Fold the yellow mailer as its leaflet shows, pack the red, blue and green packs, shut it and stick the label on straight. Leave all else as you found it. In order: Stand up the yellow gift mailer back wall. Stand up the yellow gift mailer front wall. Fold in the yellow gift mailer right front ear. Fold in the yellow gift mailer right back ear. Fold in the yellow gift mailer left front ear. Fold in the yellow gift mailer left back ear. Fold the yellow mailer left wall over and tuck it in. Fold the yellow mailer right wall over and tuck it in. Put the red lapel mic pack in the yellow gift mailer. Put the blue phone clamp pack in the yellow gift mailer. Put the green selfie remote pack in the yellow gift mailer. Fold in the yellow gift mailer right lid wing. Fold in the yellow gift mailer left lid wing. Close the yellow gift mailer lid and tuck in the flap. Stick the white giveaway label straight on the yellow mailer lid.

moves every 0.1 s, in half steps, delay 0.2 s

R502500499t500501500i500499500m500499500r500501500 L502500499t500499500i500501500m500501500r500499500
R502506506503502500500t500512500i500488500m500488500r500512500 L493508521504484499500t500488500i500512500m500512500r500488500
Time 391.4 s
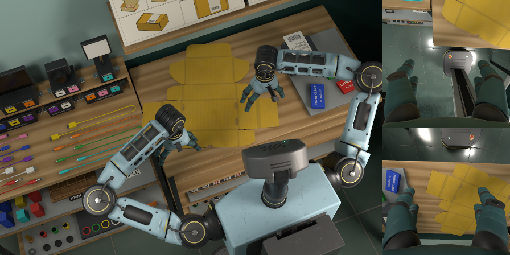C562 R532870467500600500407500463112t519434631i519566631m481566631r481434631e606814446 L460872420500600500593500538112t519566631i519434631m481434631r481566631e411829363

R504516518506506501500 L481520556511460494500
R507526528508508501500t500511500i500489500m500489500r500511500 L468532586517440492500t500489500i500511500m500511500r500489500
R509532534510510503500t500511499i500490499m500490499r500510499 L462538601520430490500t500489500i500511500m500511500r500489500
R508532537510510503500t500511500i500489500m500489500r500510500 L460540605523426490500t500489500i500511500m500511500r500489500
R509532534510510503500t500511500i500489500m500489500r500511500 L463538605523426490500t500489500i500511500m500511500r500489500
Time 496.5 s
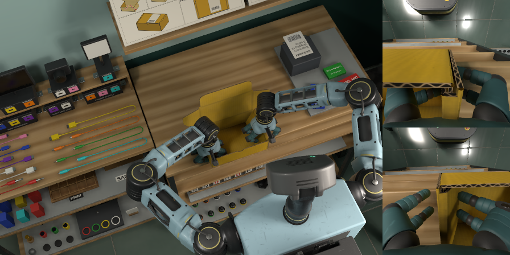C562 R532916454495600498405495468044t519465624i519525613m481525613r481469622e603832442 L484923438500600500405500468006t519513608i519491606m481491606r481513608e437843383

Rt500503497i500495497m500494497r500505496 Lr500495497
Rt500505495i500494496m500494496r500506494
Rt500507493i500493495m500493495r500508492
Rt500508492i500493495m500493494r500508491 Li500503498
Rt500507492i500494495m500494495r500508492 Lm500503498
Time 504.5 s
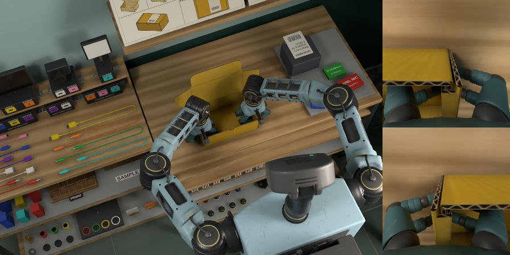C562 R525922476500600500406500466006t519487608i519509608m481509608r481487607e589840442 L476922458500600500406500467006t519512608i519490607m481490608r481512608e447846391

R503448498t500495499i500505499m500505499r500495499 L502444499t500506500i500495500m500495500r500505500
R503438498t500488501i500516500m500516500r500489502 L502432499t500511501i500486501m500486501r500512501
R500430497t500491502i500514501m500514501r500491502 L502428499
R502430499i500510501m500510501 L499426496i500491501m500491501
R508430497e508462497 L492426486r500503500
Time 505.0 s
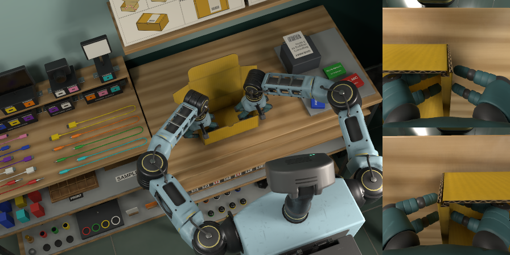C562 R525912476499600500406500466024t519479608i519519609m481518609r481480608e591836442 L476911459500600500406500467023t519521609i519481609m481481609r481520609e445842390

R519432492t500499500 L483430472
R546436481500498500500 L474440451502510499500
R573446470498494501500 L471454434503524498500
R592460455498484504500 L477470426506544495500
R601472444497474505500 L487480426509560493500
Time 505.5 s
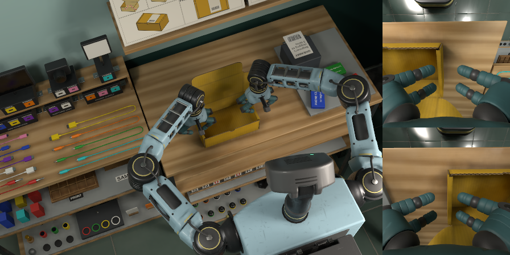C562 R530897474499600501406499466034t519475609i519525609m481525609r481476609e597827442 L473897453501600501405501470033t519524609i519475609m481475609r481525610e440835385

R602482435498468507500 L496490430513570490500
R601486431498466507500 L498492430511574489500e456502428
R600488429496466508500 L498494430511574489500
R595488433496466508500 L498492430513574490500
R567490452497476505500 L498492430513574490500
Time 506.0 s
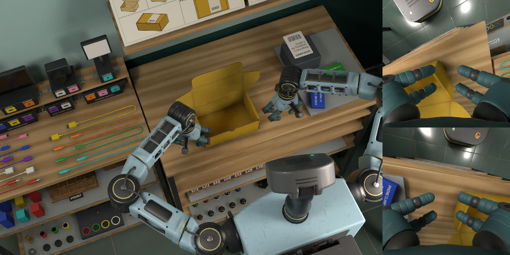C562 R551892462494600500415495448034t519475609i519525609m481525609r481476609e623824436 L471893438509599508402508516033t519524609i519475609m481475609r481525610e428834369

L500492432513574490500
L496492434513574490500
L495494438511570491500
L497496454508550494500
L500498474
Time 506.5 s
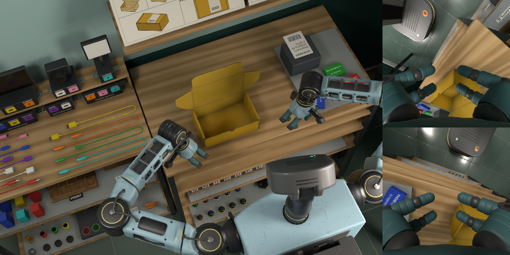C562 R562890455491600497423491437034t519475609i519525609m481525609r481476609e638827429 L470891423521597510426510567033t519524609i519475609m481475609r481525610e421836353

hold
hold
hold
hold
hold
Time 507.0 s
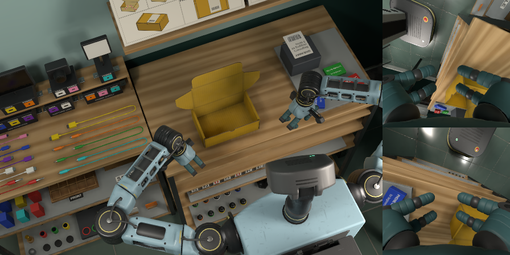C562 R562890455491600497423491437034t519475609i519525609m481525609r481476609e638827429 L470891419525597508438509578033t519524609i519475609m481475609r481525610e420837347

R503498498
R505498496
hold
hold
hold
Ri500500501m500501501
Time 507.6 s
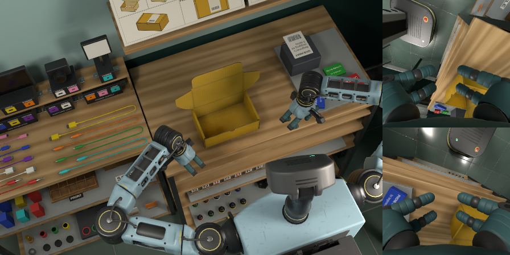C562 R562890454491600497423491437034t519475609i519525609m481525609r481476609e638827429 L470891419525597508438509578033t519524609i519475609m481475609r481525610e420837347

R502500499t500495507i500505507m500505507r500494507
Rt500483517i500518518m500518518r500482518
Rt500470521i500532521m500532521r500468521
Rt500467514i500532515m500532515r500468515
Rt500479506i500526506m500526506r500474506
Rt500488500
hold
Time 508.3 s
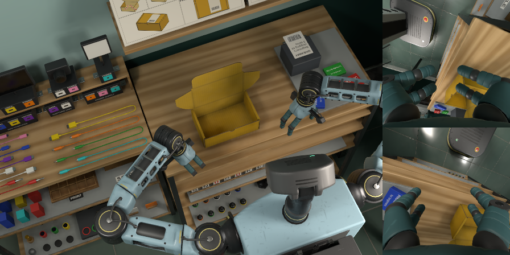C562 R562890454491600497423491437099t519441632i519556631m481556631r481444631e638827429 L470891419525597508438509578033t519524609i519475609m481475609r481525610e420837348

hold
Lt500501501i500499501
Lt500506507i500495507m500495507r500505506
Lt500517517i500482518m500482518r500518517
Lt500530520i500468521m500468521r500532521
Lt500533514i500468516m500468516r500532516
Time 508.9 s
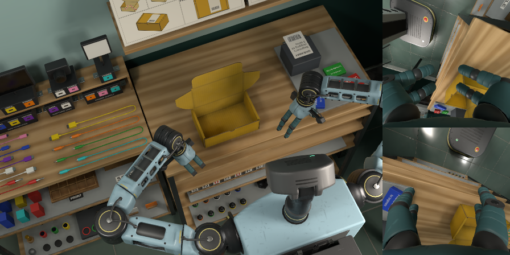C562 R562890454491600497423491437112t519434631i519567631m481566631r481434631e638827429 L470891419525597508438509578036t519526611i519474611m481474611r481526611e420837348

Lt500522506i500474506m500474506r500526506
Lt500512501
hold
hold
B501500500
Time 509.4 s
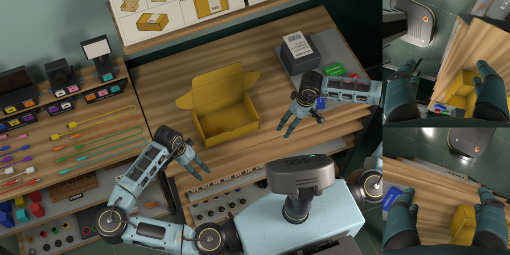C562 R562890454491600497423491437112t519434631i519567631m481566631r481434631e638827429 L470891419525597508438509578112t519565632i519435631m481435631r481565631e420837348

B507500500
B519501501
B532502502
B542503502
B547504502
B547504502
